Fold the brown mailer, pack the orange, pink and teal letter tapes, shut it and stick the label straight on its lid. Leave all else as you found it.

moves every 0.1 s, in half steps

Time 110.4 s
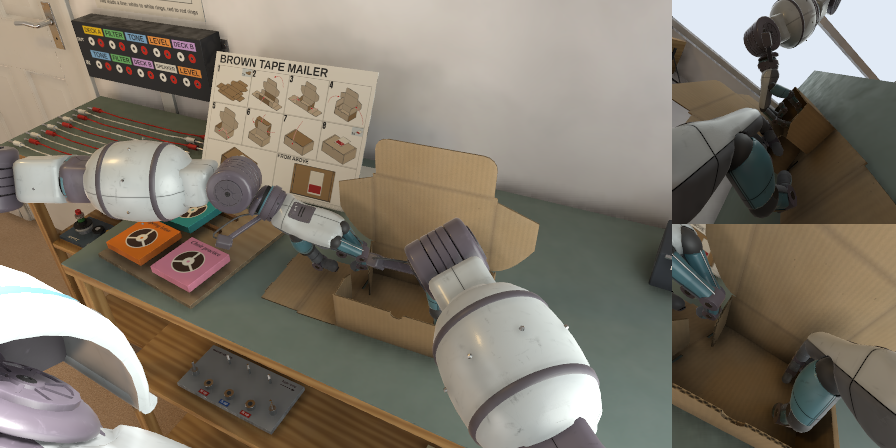C537 R541675414500600500547500588022t520528652i523586654m509554591e552630279 L500671442544589510418536544015t524467633i526416635m508446593e343625463

L566498484519492495500
L559500499517494495500
L549504511511496496500
L541504520507496495500
L535504521505498497500
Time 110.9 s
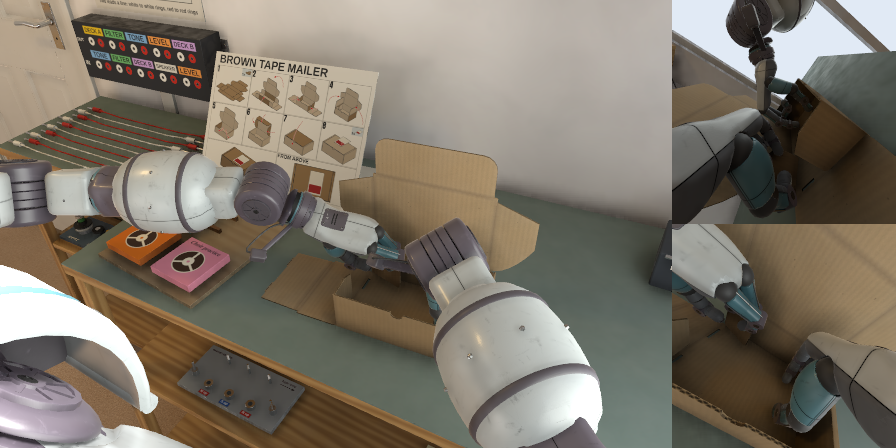C537 R541675414500600500547500588022t520528652i523586654m509554591e552630279 L514671442547585523417534545015t524467633i526416636m508446593e356631461

L522502512
L509496506
L496470499
L487440494
L473434493495500503500i500500499e480458519
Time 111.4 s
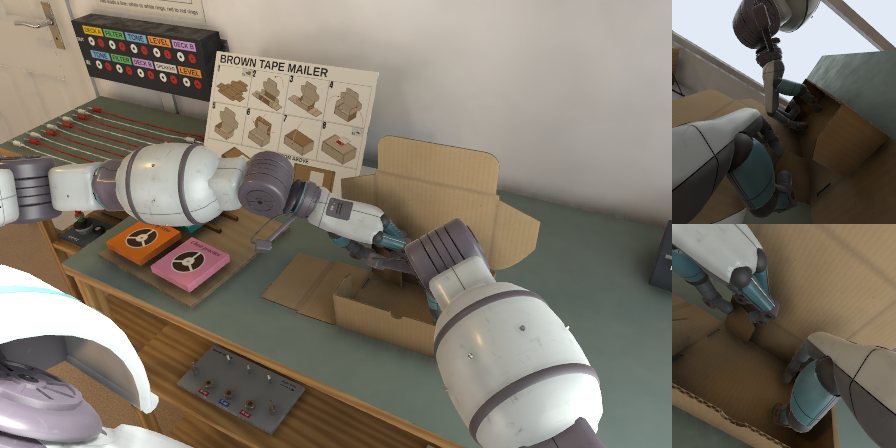C537 R541675414500600500547500588022t520528652i523586654m509554591e552630279 L515664443548585524417534545016t524467633i526416636m508446593e357629462

L460444497490504508500e471448523
L438462503483508515500e455442522
L421480508478510520500e442442518
L420490514476510520500
L433496510478508518500
